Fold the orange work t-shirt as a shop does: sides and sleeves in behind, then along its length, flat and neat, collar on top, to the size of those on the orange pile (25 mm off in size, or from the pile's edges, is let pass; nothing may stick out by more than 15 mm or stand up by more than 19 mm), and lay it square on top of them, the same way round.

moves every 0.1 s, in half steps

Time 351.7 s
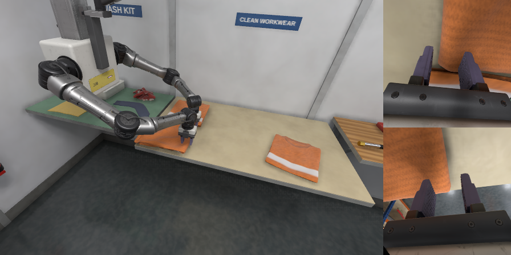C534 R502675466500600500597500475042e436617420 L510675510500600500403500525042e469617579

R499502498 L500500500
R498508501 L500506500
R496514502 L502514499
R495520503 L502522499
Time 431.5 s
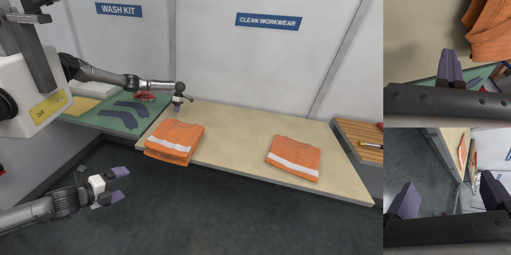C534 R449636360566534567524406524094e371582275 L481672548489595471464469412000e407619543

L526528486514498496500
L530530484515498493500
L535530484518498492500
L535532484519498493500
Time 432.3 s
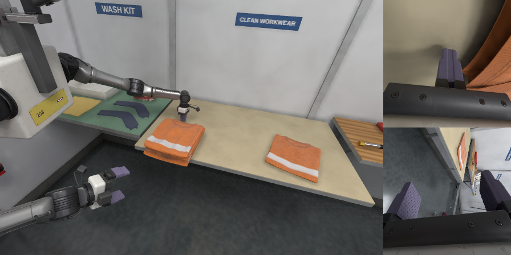C534 R449636360566534567524406524094e371582275 L494685541498600493465493407000e417620529

L520518486507500497500
L509510487
L499504487
L494502487500498500500
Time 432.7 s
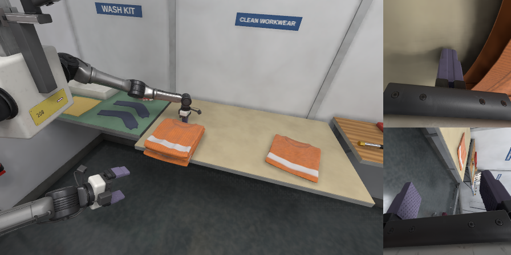C534 R449636360566534567524406524094e371582275 L497688538499600496465496406000e420621526

L492500484
L493500479500498500500
L492500477500498500500
L492502477500498500500
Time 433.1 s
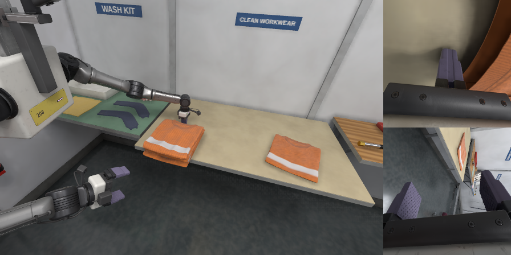C534 R449636360566534567524406524094e371582275 L495688534499600497467497406000e416623528

L493502479500498500500
L494500483
L494500487498498501500
L493500499495498503500
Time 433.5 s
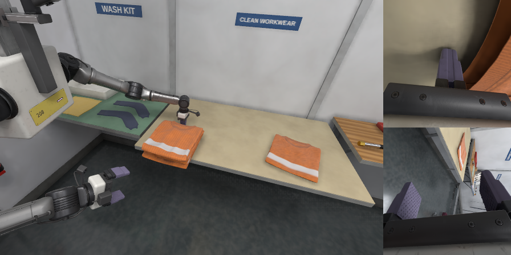C534 R449637360566534567524406524094e371582275 L494688530499600496468496405000e414625529

L492500510493500503500
L483500516489500505500
L474500516486500504500
L465500516485500505500
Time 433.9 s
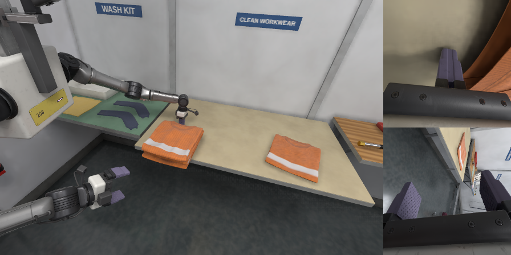C534 R449636360566534567524406524094e371582275 L491688533496599488468488406000e412625531

L461502516483500506500
L462500513483500506500
L460500514483500506500
L464500512483500506500
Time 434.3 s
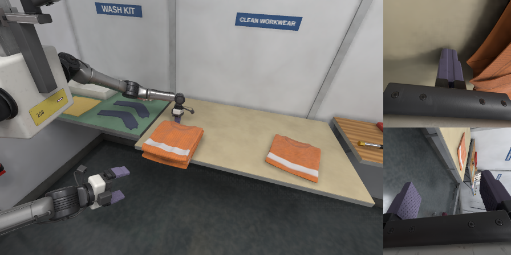C534 R449636360566534567524406524094e371582275 L482688536492597476469475408000e406627537

L466502511485500507500
L471502504489500505500
L476500500
L485500496498500501500
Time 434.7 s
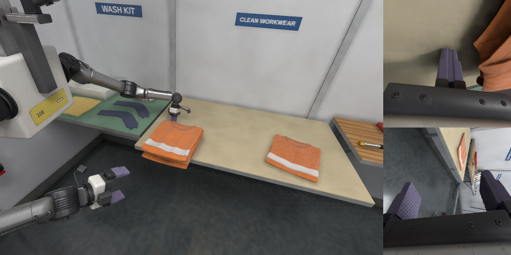C534 R449636360566534567524406524094e371582275 L475688537489594468470467411000e401629540

L491500491498500501500
L491500489498496501500
L483500492500492500500
L474500492500490500500e466504522
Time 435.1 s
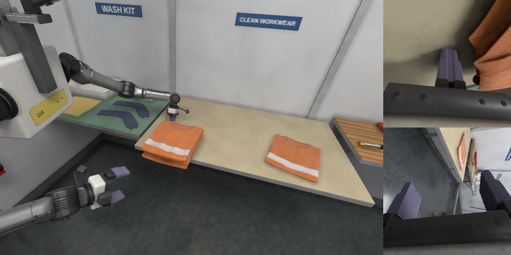C534 R449636360566534567524406524094e371582275 L473688535490594467473466410000e397630542

L471500489500488500500
L469500486500486500500
L468500484500484500500
L467500482498484501500
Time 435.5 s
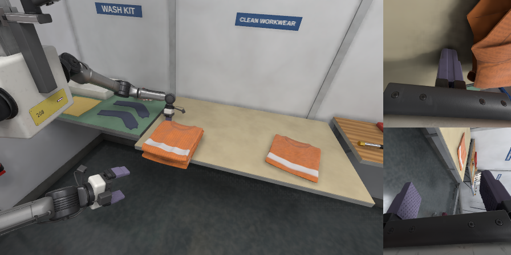C534 R449636360566534567524406524094e371582275 L466688532494594467483466407000e388631547

L467500482498484501500
L469500481500484500500
L468500479500484500500
L468502477500484500500
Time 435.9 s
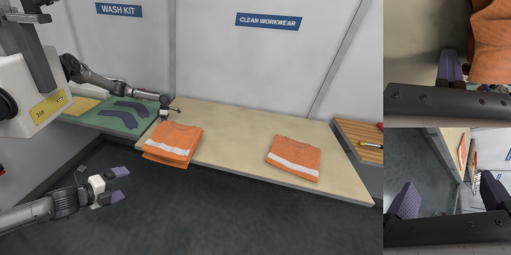C534 R449636360566534567524406524094e371582275 L459688528498594466494466406000e380633551

L469500477500484500500
L472500478497486499500
L475500479498486501500
L478500481500488500500
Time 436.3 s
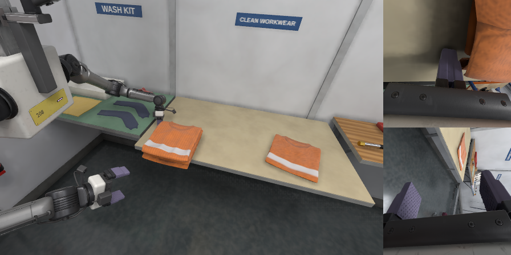C534 R449636360566534567524406524094e371582275 L453688523502594466505466406000e372633553

L481500482500490500500
L484500485500490500500
L489500490500492500500
L495500494
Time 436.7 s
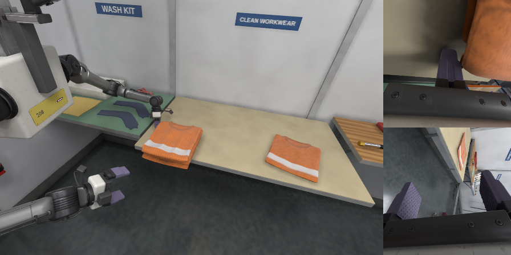C534 R449636360566534567524406524094e371582275 L449688520504594466512466407000e368634554

hold
hold
hold
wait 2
R499502503
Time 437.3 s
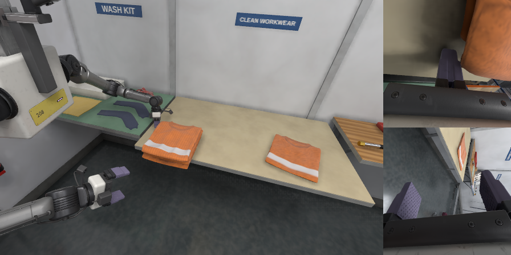C534 R449636360566534567524406524094e371582275 L449688520504594466512466407000e368634554

R496504511502496504500
R491508519502492510500
R486514531504488514500
R481518540503484516500
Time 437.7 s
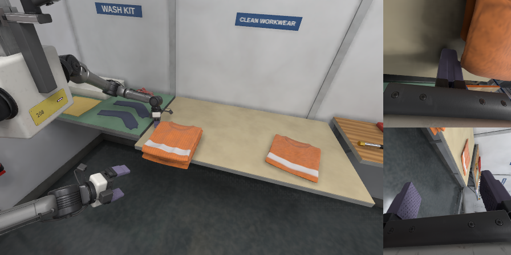C534 R447638364560537571528407524094e374583275 L449688520504594466512466407000e368634554

R473524547502480523500
R468526554502478528500
R461532560500476533500e550500517
R453538561495476537500e555506523
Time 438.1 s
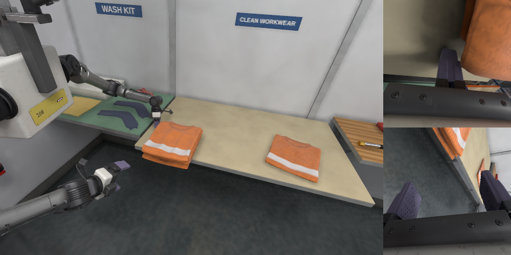C534 R440644375539546580543414529094e382584279 L449688520504594466512466407000e368634554

R448542559490476540500e554514526
R444546556486476542500e555520530
R440548552480478542500e558522535
R439550545473482543500e560522541
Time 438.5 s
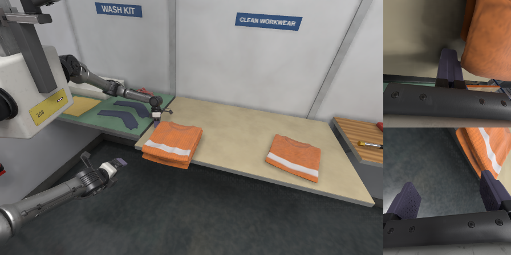C534 R428654388508562578560435546094e395588285 L449688520504594466512466407000e368634554

R443552539468486541500e562528549
R448552535461488535500e560532549
R452550529456494529500e559534557
R461546525454500523500e556534560
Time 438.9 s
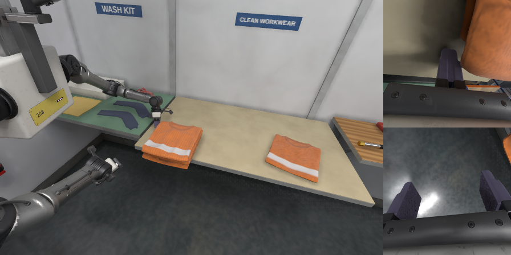C534 R416666395483580557569468565094e408594296 L449688520504594466512466407000e368634554

R471542522452506515500e554534565
R480538523452510506500e551534569
R489532525453516498500e546538571
R498526529456522490500e540542574
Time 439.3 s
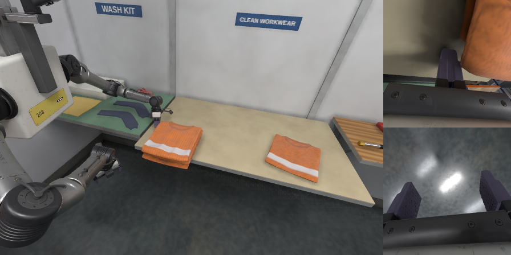C534 R411674400481594526575497566094e419602311 L449688520504594466512466407000e368634554

R506518532463528482500e534540575
R510510535469532475500e528538575
R513502538474534472500e523538575
R516494543481536469500e519536575
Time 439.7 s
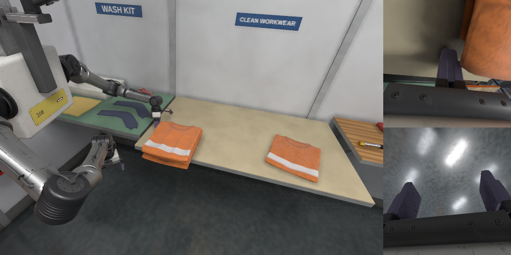C534 R413677408501600504588497547094e425611328 L449688520504594466512466407000e368634554

R515488546488538468500e515532572
R512482545494538468500e509530568
R511480543498536468500
R508476542503536468500
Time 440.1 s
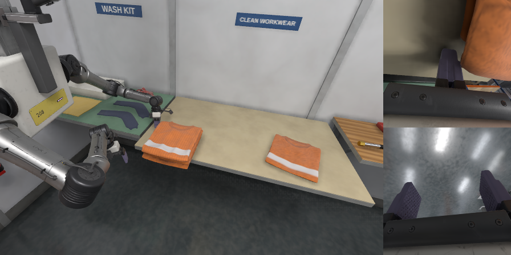C534 R416673418525597495595477521094e427618343 L449688520504594466512466407000e368634554

R505474540506534471500
R502474534508530474500
R503478530508526479500
R503480525509522481500
